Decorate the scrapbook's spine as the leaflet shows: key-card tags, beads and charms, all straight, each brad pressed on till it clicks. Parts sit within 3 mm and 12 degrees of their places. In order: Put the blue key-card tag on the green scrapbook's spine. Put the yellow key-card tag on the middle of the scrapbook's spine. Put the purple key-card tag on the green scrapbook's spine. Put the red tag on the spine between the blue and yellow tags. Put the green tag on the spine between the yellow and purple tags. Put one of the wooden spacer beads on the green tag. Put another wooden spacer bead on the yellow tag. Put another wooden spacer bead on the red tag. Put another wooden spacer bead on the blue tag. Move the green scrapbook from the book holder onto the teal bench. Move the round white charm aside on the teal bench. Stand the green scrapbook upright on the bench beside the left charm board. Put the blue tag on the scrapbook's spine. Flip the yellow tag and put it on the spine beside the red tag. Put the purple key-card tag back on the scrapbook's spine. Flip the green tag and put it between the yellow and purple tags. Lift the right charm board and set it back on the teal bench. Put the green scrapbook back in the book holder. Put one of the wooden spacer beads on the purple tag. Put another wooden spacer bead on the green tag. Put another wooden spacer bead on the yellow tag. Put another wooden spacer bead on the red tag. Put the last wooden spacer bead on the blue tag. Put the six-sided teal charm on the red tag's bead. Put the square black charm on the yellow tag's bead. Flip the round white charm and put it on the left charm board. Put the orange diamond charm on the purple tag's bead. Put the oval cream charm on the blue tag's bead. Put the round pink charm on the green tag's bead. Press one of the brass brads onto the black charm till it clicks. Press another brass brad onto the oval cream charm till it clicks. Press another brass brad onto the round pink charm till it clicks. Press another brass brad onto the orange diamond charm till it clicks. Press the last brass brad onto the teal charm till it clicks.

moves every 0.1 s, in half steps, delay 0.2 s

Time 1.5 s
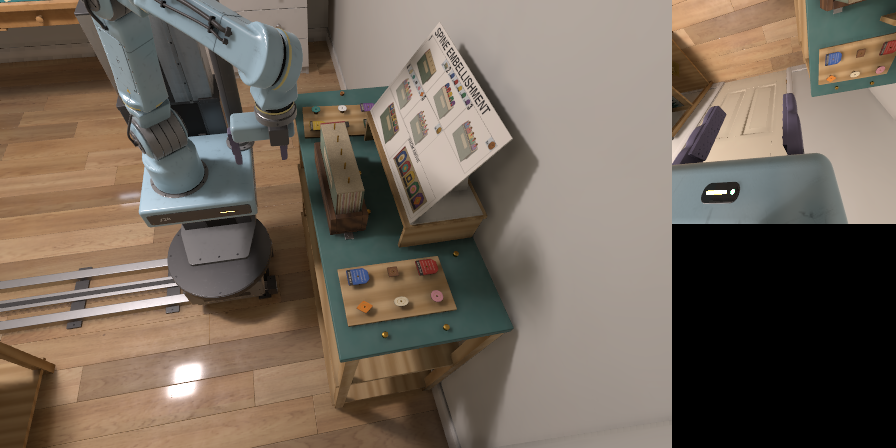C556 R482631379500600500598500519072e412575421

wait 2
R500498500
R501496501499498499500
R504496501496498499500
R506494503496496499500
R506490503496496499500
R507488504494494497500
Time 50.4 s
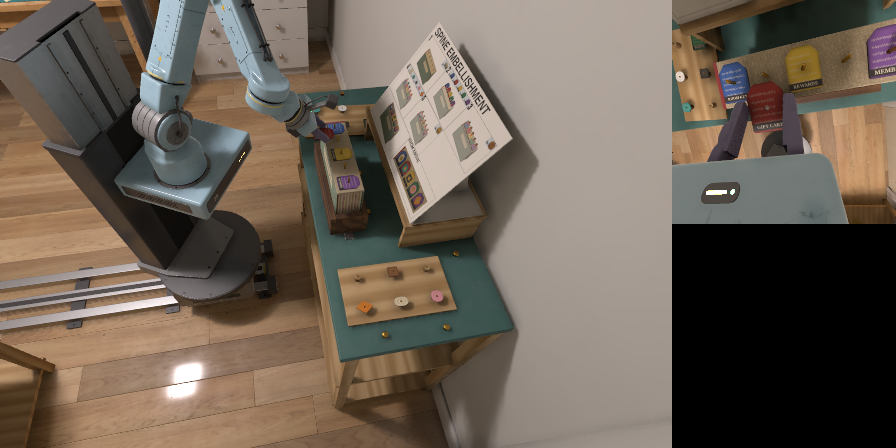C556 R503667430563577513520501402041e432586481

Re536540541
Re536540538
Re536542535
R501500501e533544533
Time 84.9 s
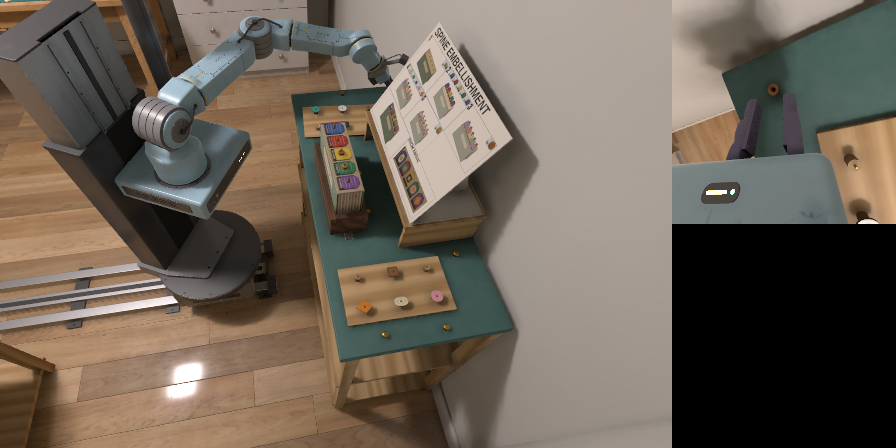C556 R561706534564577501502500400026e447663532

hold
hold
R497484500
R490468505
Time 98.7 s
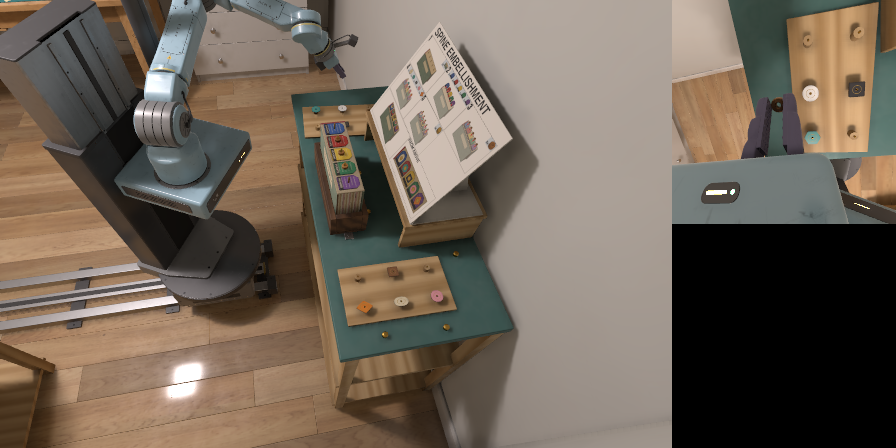C556 R515683520556582512520501402014e408629536

R490448410e513454468
R490462404e520462469
R490472401
R488482397
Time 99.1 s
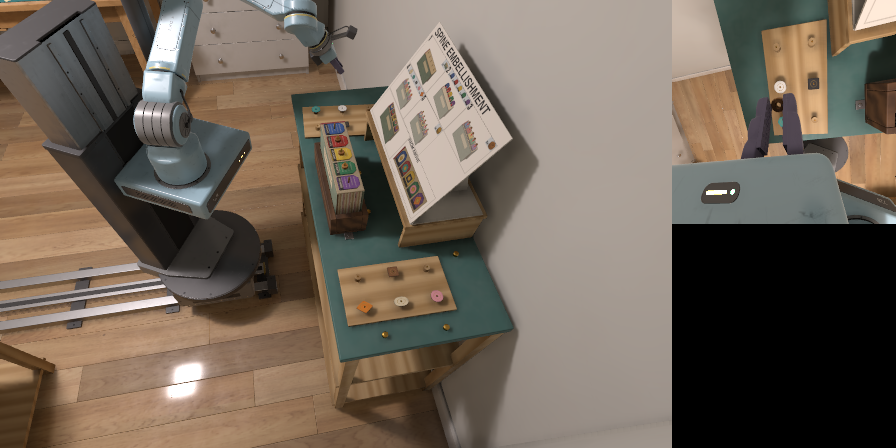C556 R512669502556582512520501402014e409617529

R488492397
R488498397e542472463
R487500396e548476462
R487502399e549476458
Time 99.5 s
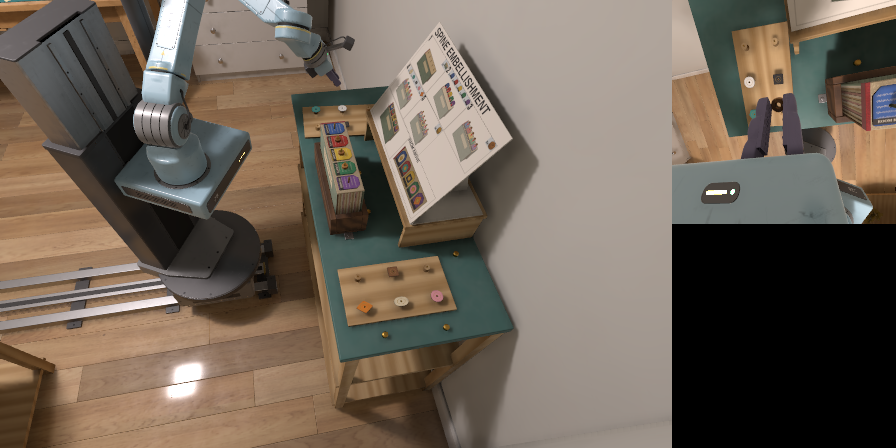C556 R510664480556582512520501402014e415608520

R489504403
R491506415
R493506434
R495508452
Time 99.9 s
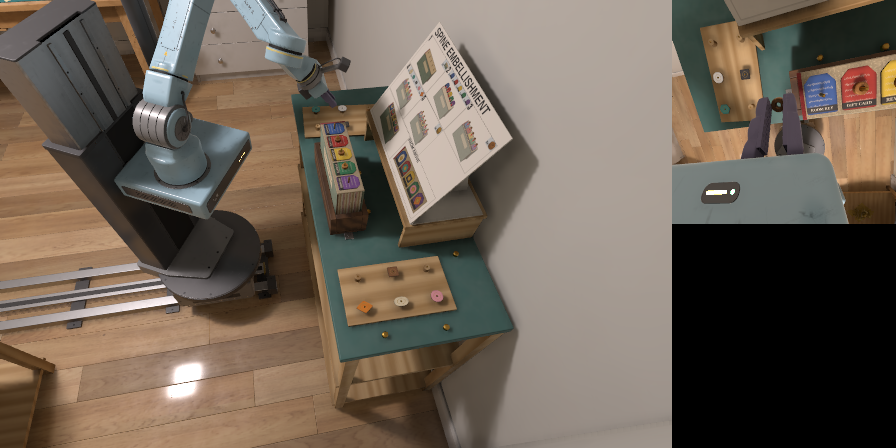C556 R507665457556582512520500402014e426602511

R497510473
R499508489
hold
R499500499
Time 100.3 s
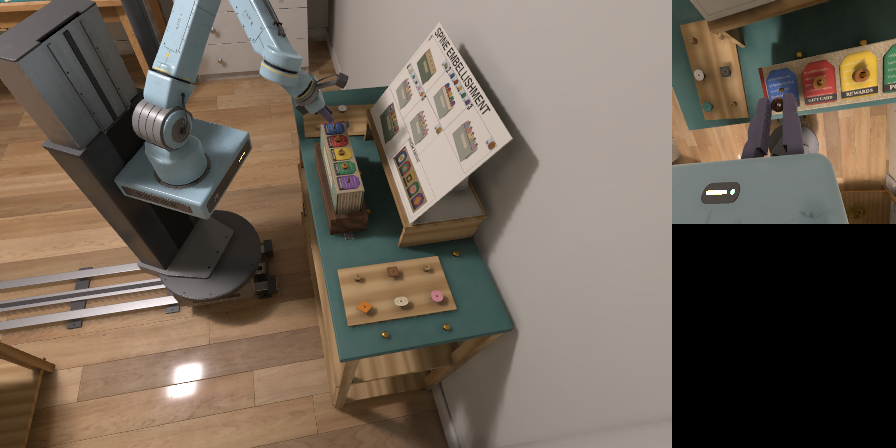C556 R506667447556582512520501402014e432600504

hold
R501500501
R513498504
R522498506
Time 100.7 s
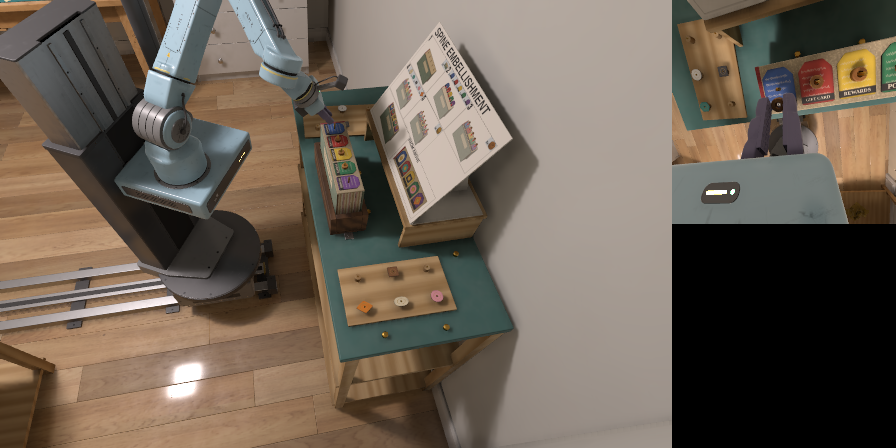C556 R506667446556582512520500402014e433600504

R519504506
R510508504
R504510501
R501512499e510510507
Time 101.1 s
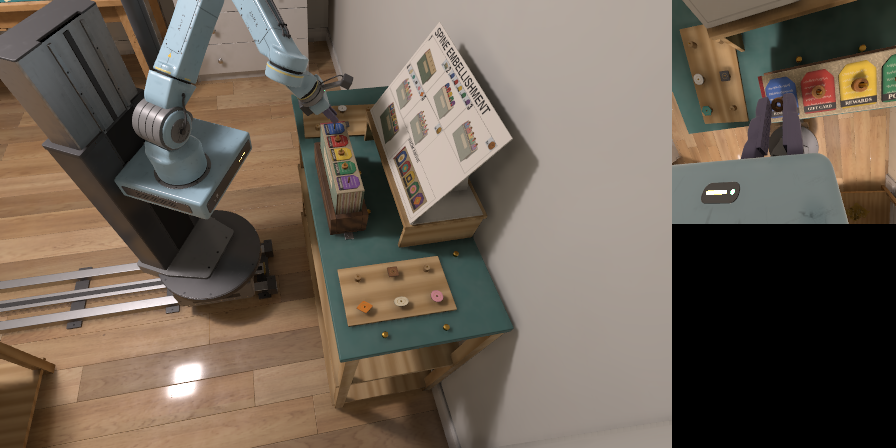C556 R509667447556582512520500402014e434600504

R500516500
R500518500
R500520500
R500518500
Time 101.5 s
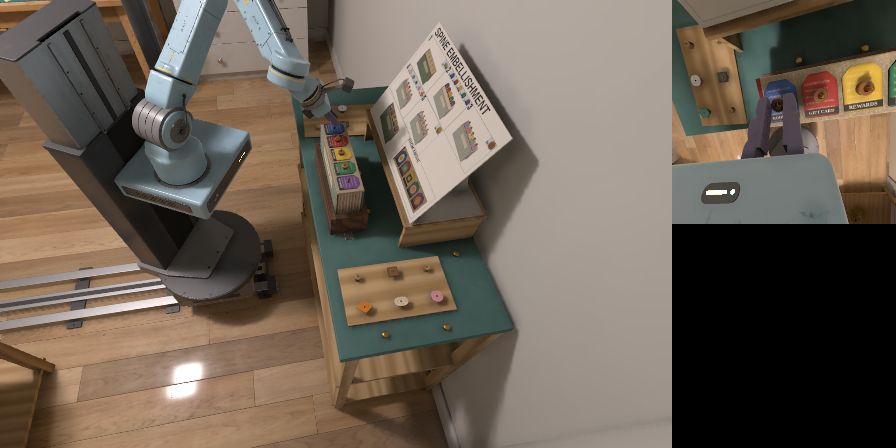C556 R510670447556582512520500402014e436602505

R500510500
R500504500
hold
hold
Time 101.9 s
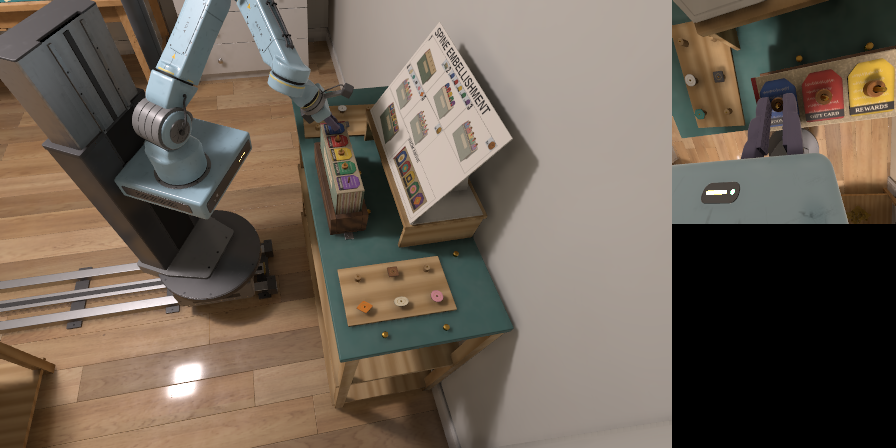C556 R510673447556582512520500402014e438603505

R500500500500500500510
R500500500500500500507
hold
hold
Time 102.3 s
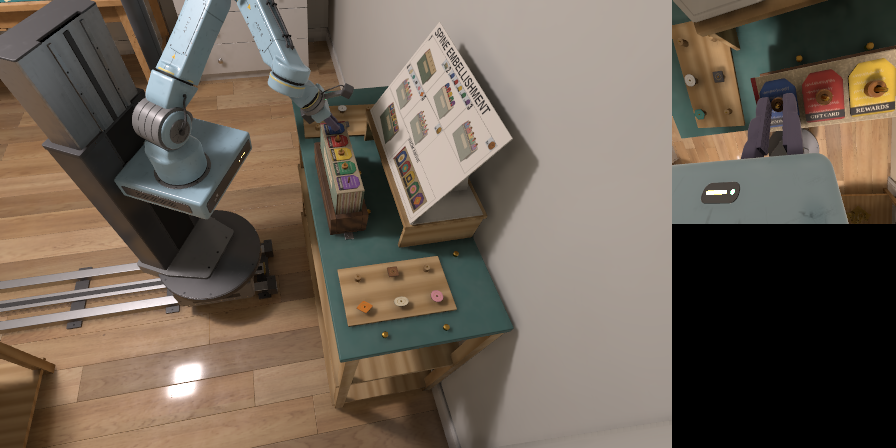C556 R510674447556582512520500402015e438604505

R500496500
R500482497
R500468494
R490460491
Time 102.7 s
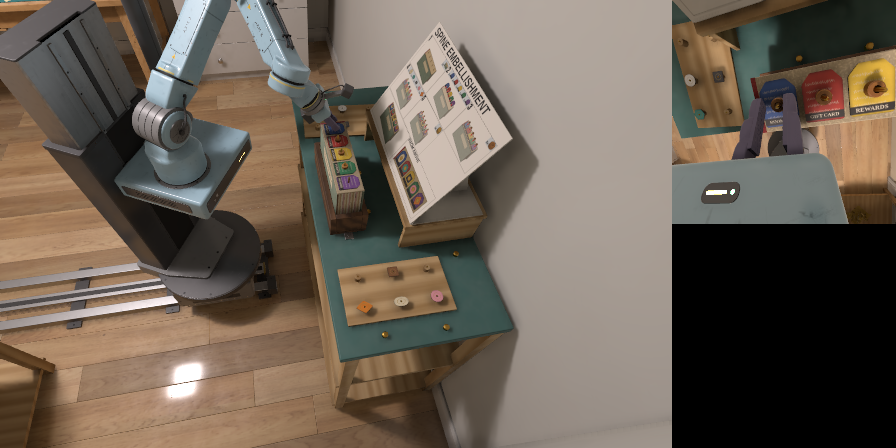C556 R510673447556582512520500402021e438603505

R481464491500500500505
R483486492
R490508496
R496512499
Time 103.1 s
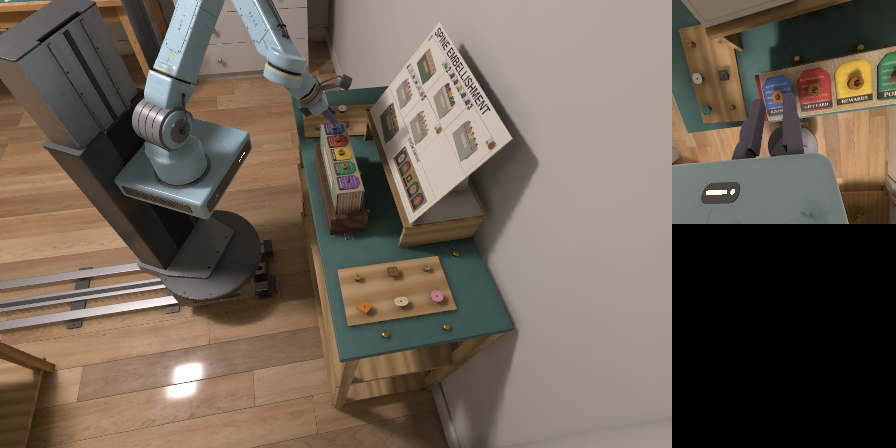C556 R508666446556582512520501402022e434599503

hold
hold
hold
hold
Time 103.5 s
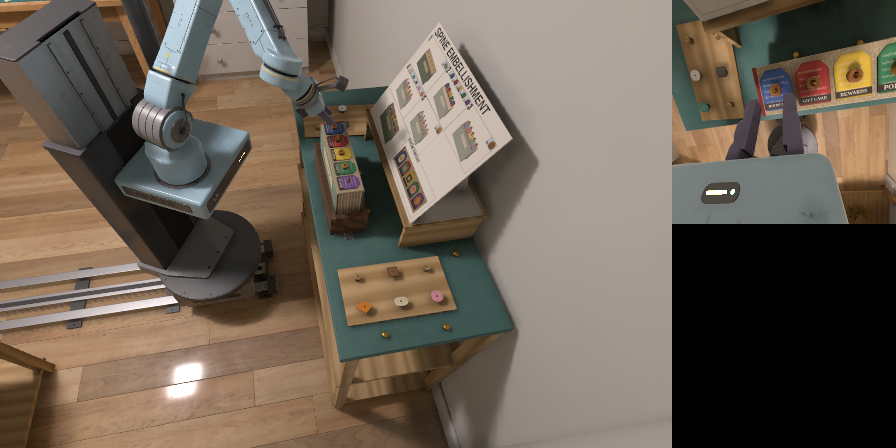C556 R506667445556582512520500402026e433599503

hold
R500486497499502501500
R501472493500506503500e493498502
R501476487503516506500e499500501
R502488480508526510500e507504501
R500496479509532511500
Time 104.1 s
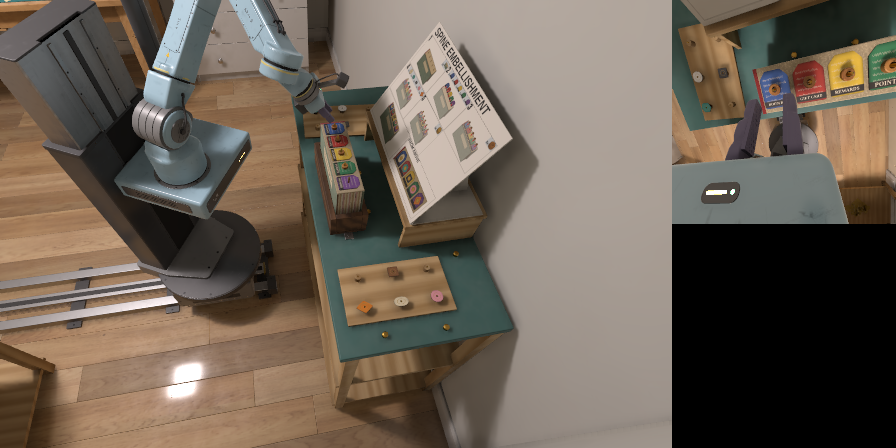C556 R506663444555583510516501401026e433599503

R499500480508532512500
R498500482508532512500
R498500482508534512540
R498502485508534512540
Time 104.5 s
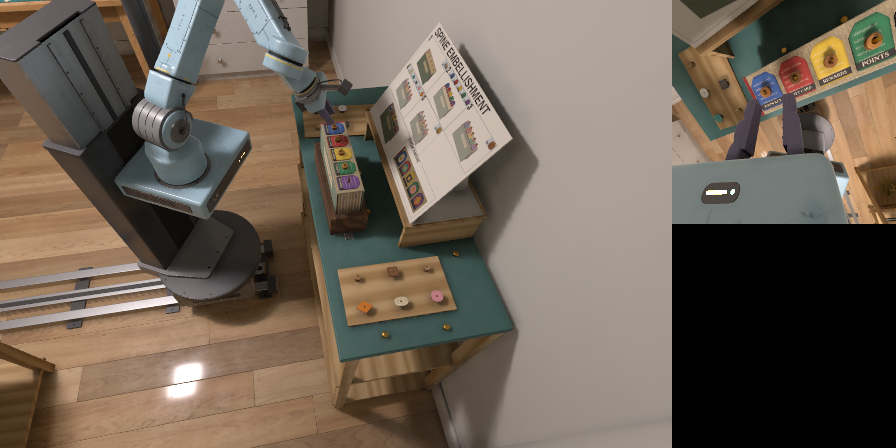C556 R506662439549587503492507401026e435600503

R499502486508532512540
R498502485508532512535
R498500485508532512500
R498500487508532512500e523514499
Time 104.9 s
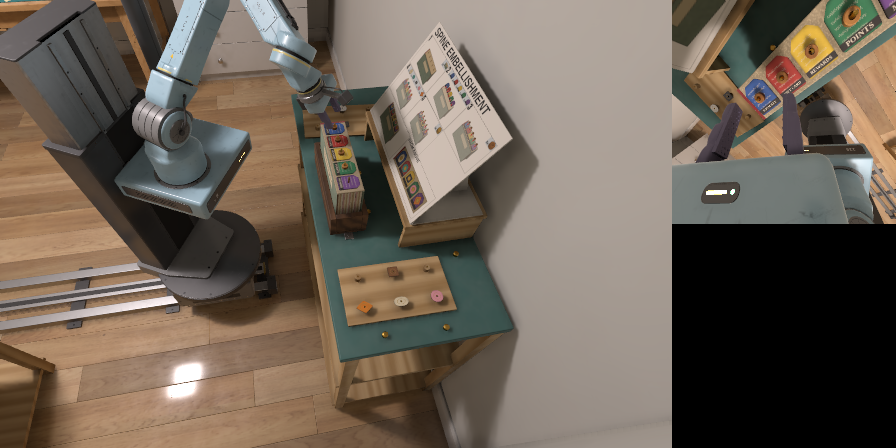C556 R506663436541591497467511406058e438602503

R499502486508532512500
R498502487508532512500
R497502486509532511500
R498502487508532512500
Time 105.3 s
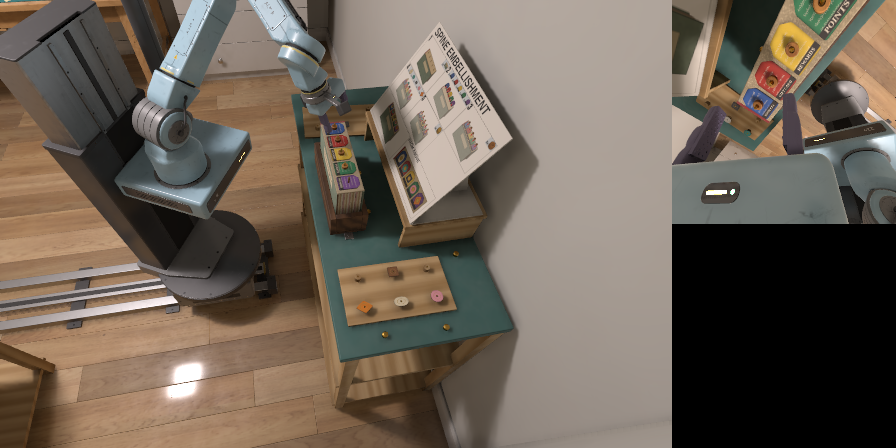C556 R505663433531595493444512418072e442604503

R499502486508532512500
R498502487508534512500
R497502486508534512500
R498504487508532512500
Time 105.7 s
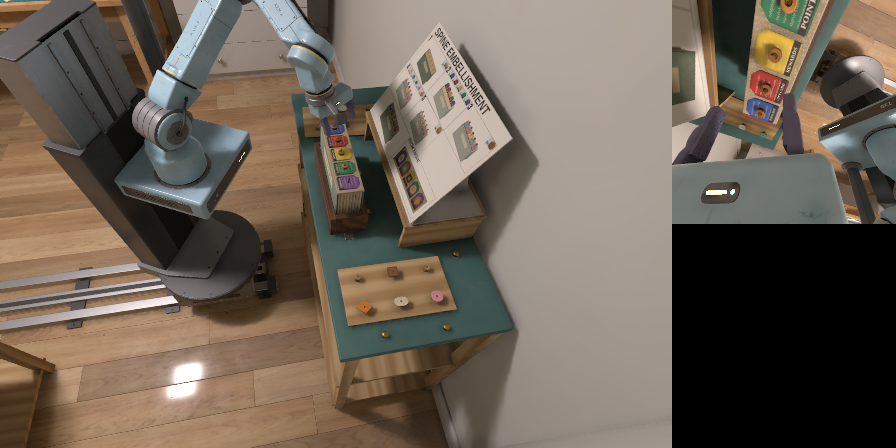C556 R505663430520598493424511436072e447605500

R499506486508532512500
R499506486509532511500
R498510487509532511500e526510480
R498514487508532512500
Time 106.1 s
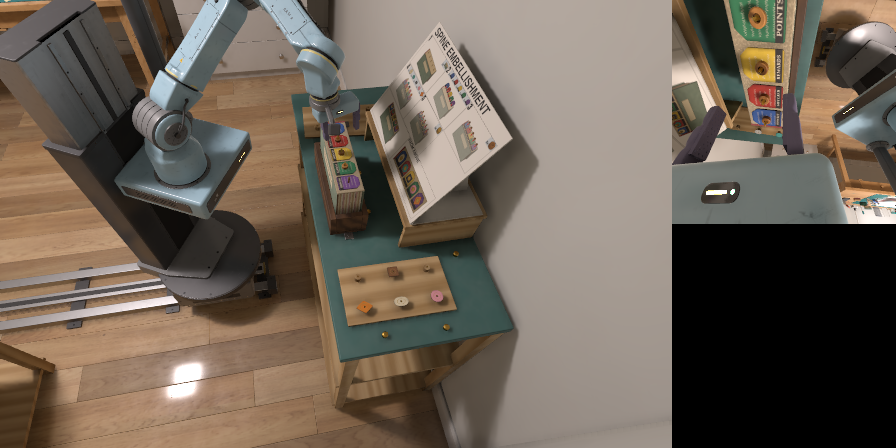C556 R505664427509599495410506457072e451606496

R499520489506530511500
R499520489505518507500
R500520492503508503500
R500512494
